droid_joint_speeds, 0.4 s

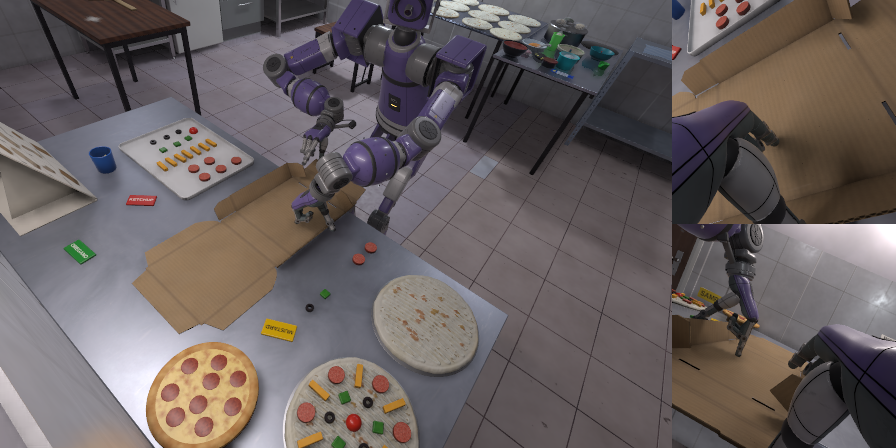R joints 79 46 -93 136 -24 -76 98, 455 -36 48, 54 26 -80, 82 7 58, 80, tips 15 -21 119, 15 105 124, 6 44 74, -10 40 66. L joints 103 16 -64 39 81 -81 -59, 643 136 31, -6 29 -96, -21 93 29, 71, tips 15 12 123, 14 -104 124, 6 -43 74, -10 -40 66. Torso joints 407. Base. Camera 1192 542 759, -59 -36 -72, -62 77 12

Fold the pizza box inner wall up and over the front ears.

[0.27, -0.45, 0.79, -0.28, 1.60, -1.06, 0.03, 0.39, 0.001, 0.018, 0.005, 0.000, 0.000, 0.000, 0.000, 0.000, 0.000, 0.000, 0.000, 0.000, -0.09, 0.19, -0.02, 0.46, -0.10, 0.07, 0.67, 0.24, 0.000, 0.000, 0.000, 0.000, 0.000, 0.000, 0.000, 0.000, 0.000, 0.000, 0.000, 0.000, 0.000, 0.000, 0.000, 0.000]
